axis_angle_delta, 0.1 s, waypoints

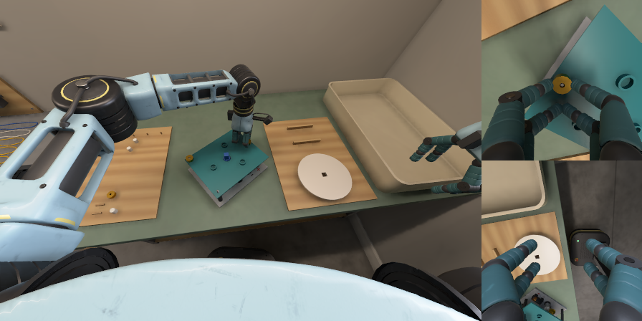R 315 -422 1038, 0 -1 -100, -100 -1 0, 63, tips 19 -40 131, 19 40 131, -19 40 131, -19 -40 131. L 512 12 895, 0 0 -100, -98 18 0, 19, tips 19 18 131, 19 -17 131, -19 -6 127, -19 7 127. Base. Camera 123 1 1349, 55 3 -84, 4 -100 0

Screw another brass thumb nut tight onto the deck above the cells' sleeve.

right position: 0.0 0.0 0.0; rotation: 0.21 0.09 0.97 0.4; gripper: 6.4; thumb: 0.0 -0.1 0.0; index: 0.0 0.1 0.0; middle: 0.0 0.1 0.1; ring: 0.0 0.0 0.0
left position: 0.9 -0.4 0.0; rotation: 0.00 0.00 -1.00 31.6; gripper: 0.5; thumb: 0.0 0.0 0.0; index: 0.0 0.1 0.0
base: 0.0 0.0 0.0
